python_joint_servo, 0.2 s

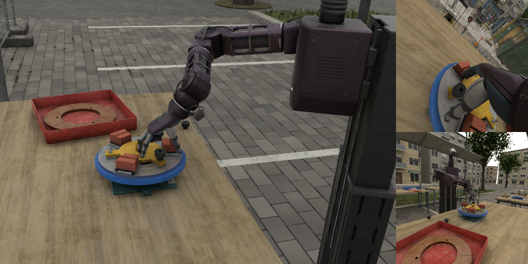R joints 83 9 -104 104 41 -70 85, 457 121 113, 0 0 -100, 92 40 0, 81, tips 12 -11 103, 20 89 104, 6 89 105, -9 34 55, -18 33 50. Torso joints 739. Base. Camera 200 1108 651, 14 -90 -42, -98 -17 4
arm.servo_j([1.443, 0.159, -1.812, 1.818, 0.721, -1.224, 1.478])
arm.gripper.move(0.081)
arm.move_thumb(0.012, -0.011, 0.103)
arm.move_index(0.020, 0.089, 0.104)
arm.move_middle(0.006, 0.089, 0.105)
arm.move_ring(-0.009, 0.034, 0.055)
arm.move_little(-0.018, 0.033, 0.050)
torso.move(0.739)
base.move(0.000, 0.000, 0.000)

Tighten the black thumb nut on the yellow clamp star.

arm.servo_j([1.435, 0.169, -1.822, 1.861, 0.632, -1.245, 1.526])
arm.move_thumb(0.013, -0.010, 0.103)
arm.move_middle(0.005, 0.089, 0.105)
arm.move_little(-0.018, 0.033, 0.049)
